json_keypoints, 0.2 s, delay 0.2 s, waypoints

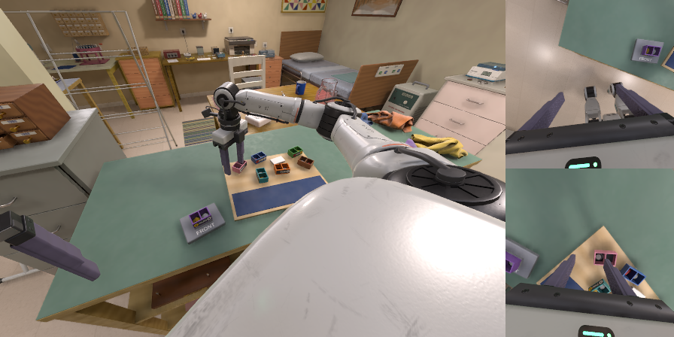R 496 -373 62, -1 1 -100, 15 -99 -1, 70. L 350 106 225, 0 0 -100, 0 -100 0, 128. Base. Head -48 43. Camera 125 -62 495, 48 -54 -68, -75 -66 0
{"right": {"points": [497.3, -373.7, 181.8, 489.5, -328.4, 62.2, 502.8, -417.2, 61.4]}, "left": {"points": [349.8, 106.1, 345.1, 349.8, 32.0, 225.1, 349.7, 180.0, 225.0]}, "base": [0.0, 0.0, 0.000], "head": [-0.844, 0.754]}

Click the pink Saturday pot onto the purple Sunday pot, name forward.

{"right": {"points": [506.9, -404.5, 179.2, 496.7, -360.6, 59.3, 516.2, -448.3, 59.1]}, "left": {"points": [350.1, 106.1, 344.7, 350.1, 32.1, 224.8, 350.0, 180.1, 224.7]}, "base": [-0.4, 0.0, 0.000], "head": [-0.843, 0.754]}
